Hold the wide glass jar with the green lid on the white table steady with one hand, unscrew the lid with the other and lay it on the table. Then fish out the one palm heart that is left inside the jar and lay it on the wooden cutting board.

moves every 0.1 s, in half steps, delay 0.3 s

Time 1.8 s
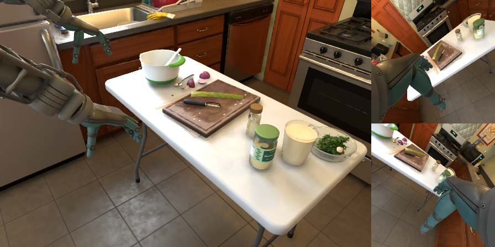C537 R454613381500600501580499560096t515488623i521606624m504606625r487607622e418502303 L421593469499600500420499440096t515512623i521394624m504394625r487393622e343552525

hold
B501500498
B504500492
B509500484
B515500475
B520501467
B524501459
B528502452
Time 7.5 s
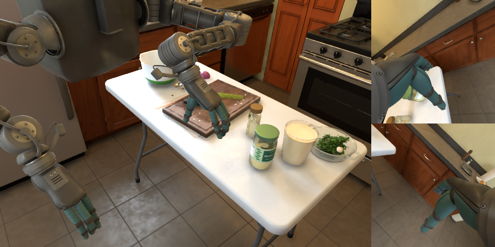C537 R438638347501600500580499440096t515488623i521606624m504606625r487607622e352527360 L512618404500600501420499560096t515512623i521394624m504394625r487393622e544577494

R537520483514506484500 L538504519498516499500t500491503i500505502m500503501
R555528481521508475500 L552506526498522499500t500496501i500502501m500502500
R564534480524510472500 L552504526500526500500t500502500i500499500
R570538481524510472500 L549504525501526498500
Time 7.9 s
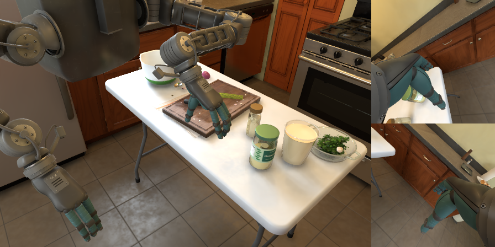C537 R441640346506600505579498439096t515488623i521606624m504606625r487607622e351532358 L516619406500600500423500564096t515509624i521397625m504395626r488395622e545577499

R574542487524508472500 L545506522501526498500
R580546495525508470500 L542506520500526500500
R583550505527508471500 L542504520500528500500
R586550514526506473500 L540504520500528500500e502486551
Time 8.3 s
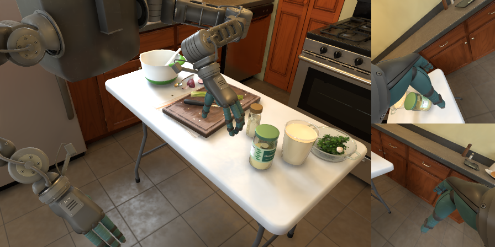C537 R456647343526594521574494433096t515488623i521606624m504606625r487607622e350554352 L526620411501600500436500577096t515510624i521397625m504396625r488395622e548577514

R590550520526506473500 L538504519500526500500e500488549
R594548528525504475500 L536504519500526500500
R593546538525504477500 L536504519500526500500
R592542546522502478500 L537504517500526500500
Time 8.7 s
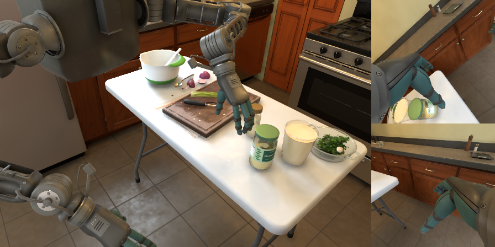C537 R475657346545581536570493429096t515488623i521606624m504606625r487607622e353585353 L534621415500600500453500588096t515510624i521397625m504396625r488395622e548575525

R590542552522502480500 L537504517500526500500
R589538556521502482500 L532504517500528500500
R586532559521502482500 L534502518500528500500
R584528564518500483500 L534502518500526500500
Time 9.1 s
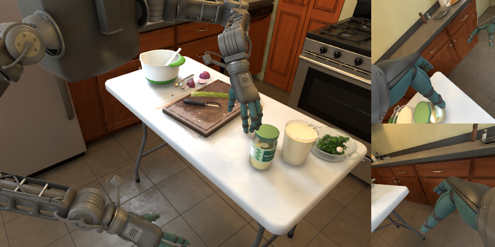C537 R495666355558566549568494427096t515488623i521606624m504606625r487607622e365607357 L542621419500600500471500596096t515510624i521397625m504396625r488395622e547574532

R583524566518500483500 L535504516500526500500
R582520570518500485500 L534506518500528500500
R579518573517500487500 L536504519500528500500
R577512579515498486500 L536504519500528500500
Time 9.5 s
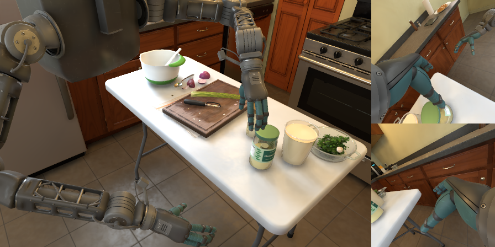C537 R513671369565550557567497426096t515488623i521606624m504606625r487607622e380621364 L549622422500600500490500600096t515510624i521397625m504396625r488395622e547574537

R576508581515498486500 L537502517500526500500
R574504582515498488500 L538504517500526500500
R571502583513498487500 L540504520501528498500
R568496585513498487500 L539506522501528498500
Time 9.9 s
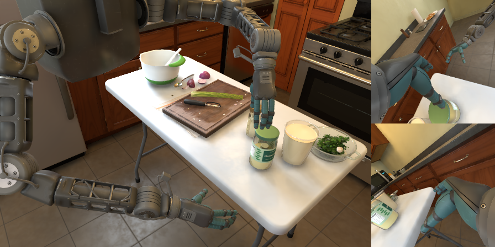C537 R530673385569536563568498427096t515488623i521606624m504606625r487607622e395629372 L556623426500600499510501599096t515510624i521397625m504396625r488395622e546575538

R567494588512498489500 L542510520500528500500
R565488590512496489500 L544516521502526501500e503502486
R560486590512496489500 L544526521502526501500
R551484579510498491500 L535534516501524498500
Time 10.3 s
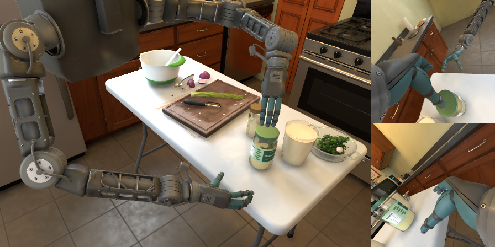C537 R545672403570524567569499428096t515488623i521606624m504606625r487607622e409634382 L565624430500600499530501596096t515510624i521397625m504396625r488395622e546576537

R538486568508498494500 L520540511500518500500
R521492539 L507528504500510500500
hold
R501500498 L501502498
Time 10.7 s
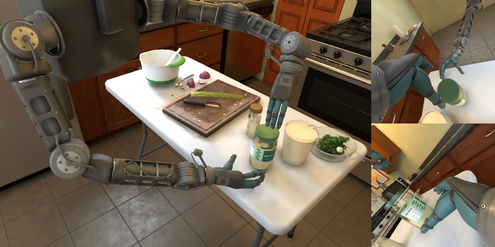C537 R556669420570514570571500430096t515488623i521606624m504606625r487607622e421635392 L572631434499600500545500589096t515510624i521397625m504396625r488395622e546579533

hold
hold
hold
R521504520
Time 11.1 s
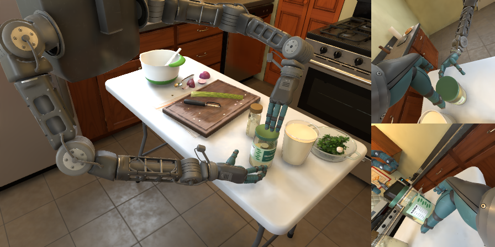C537 R557668422570513571571500430096t515488623i521606624m504606625r487607622e422635393 L572632434500600500547500589096t515510624i521397625m504396625r488395622e546579533

R543508540
R560508554
R559510552
R547510543500500500500e569468538
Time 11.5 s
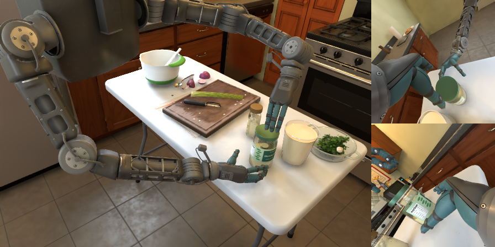C537 R561669426569513571571500430096t515488623i521606624m504606625r487607622e427634396 L572632434500600500546500589096t515510624i521397625m504396625r488395622e546579533

R535508535e558468528
R521504518
hold
hold
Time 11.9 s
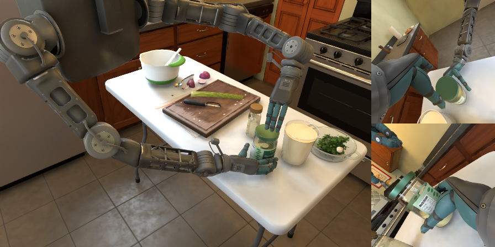C537 R571671435569513571571500430096t515488623i521606624m504606625r487607622e441628404 L572632434500600500546500589096t515510624i521397625m504396625r488395622e546579533

hold
Rt500505501i500495501m500495500r500495500 L497510501
L494522504
Rt500505501i500493501m500495500r500495500 L492530506
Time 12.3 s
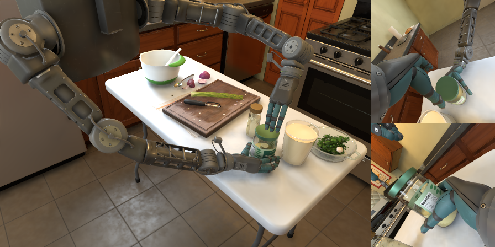C537 R572671436569513571571500430096t515488623i521606624m504606625r487607622e443627405 L572632434500600500546500589096t515510624i521397625m504396625r488395622e546579533

Rt500506500i500494500m500495500r500495500 L494530506
Rt500506500m500495500r500495500 L494530504
Rt500505500i500496500m500495500r500495500 L494530506
Rt500505500i500495500m500495500r500495500 L492530506
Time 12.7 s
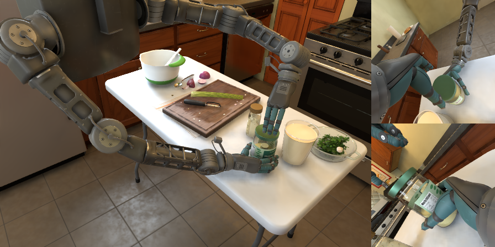C537 R572671436569513571571500430088t515495624i521597626m504600625r488600622e443627405 L571637435500600500546500589096t515510624i521397625m504396625r488395622e546581534

Rt500506500i500499500m500495500r500495500 L492528506
Rt500505500i500501500m500495500r500495500 L495516502
Rt500501500i500499500m500499500r500499500
Rt500520500i500488501m500495500r500497500
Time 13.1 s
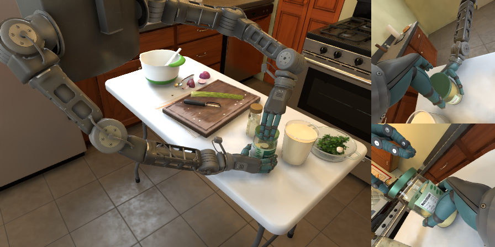C537 R572671436569513571571500430077t515501624i521593625m504593625r488594622e443627405 L569643436500600500546500589096t515510624i521397625m504396625r488395622e545584535

Rt502539496i499477500m500489500r500494500
Rt504553488i499470497m500485498r500492500 L500502500t500493501i500504500m500505500r500505500
Ri499471498m500485498r500491500 L499510502i500504500
Rt504552487i500471497m500484498 L499520504t500494500i500502500m500505500r500505500
